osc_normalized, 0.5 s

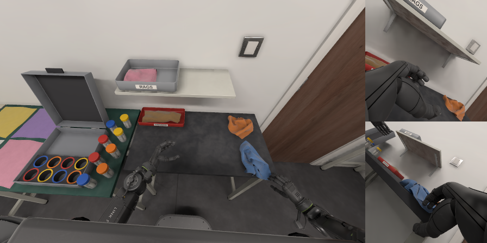R 337 -429 -7, 61 42 -68, 56 38 73, 38, tips 13 15 104, 18 64 105, 3 66 105, -11 64 102, -23 67 92. L 401 53 171, 35 -92 -17, -93 -33 -17, 50, tips 12 -8 105, 18 -70 105, 3 -71 105, -10 -71 102, -23 -73 92. Base. Camera 127 2 709, 63 4 -78, 6 -100 0

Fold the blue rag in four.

[0.048, 0.027, 0.059, 0.000, 0.000, 0.000, 0.57, 0.000, 0.067, -0.001, 0.000, -0.055, 0.000, 0.000, -0.060, -0.001, 0.000, -0.037, 0.000, 0.000, -0.035, 0.000, 0.003, -0.001, -0.002, 0.000, 0.000, 0.000, -0.25, 0.000, 0.000, 0.000, 0.000, 0.000, 0.000, 0.000, 0.000, 0.000, 0.000, 0.000, 0.000, 0.000, 0.000, 0.000, 0.000, 0.000, 0.000]
